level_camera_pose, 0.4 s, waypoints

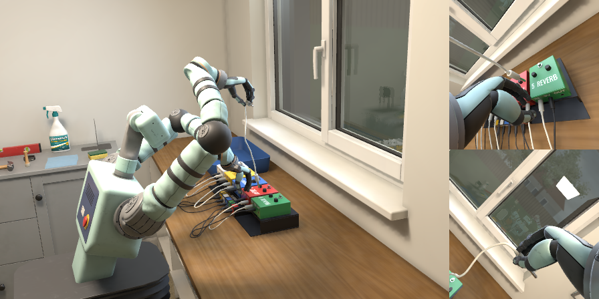R 55 309 1574, 41 89 18, 82 -45 36, 7, tips 13 29 105, 19 48 105, 6 49 106. L 34 649 1649, 0 100 0, -68 0 -73, 20, tips 13 -23 104, 20 -55 106, 6 -55 105. Base. Camera 804, -2 29 96, 100 5 0
R514577644541589518582455536007t500500500i500500500m500500500 L509662662500600500432500427020t500500500i500500500m500500500 B500500500

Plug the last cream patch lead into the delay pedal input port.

R514577643541590518582455536000t502520492i499493498m498491496 L508662662500600500432500427020
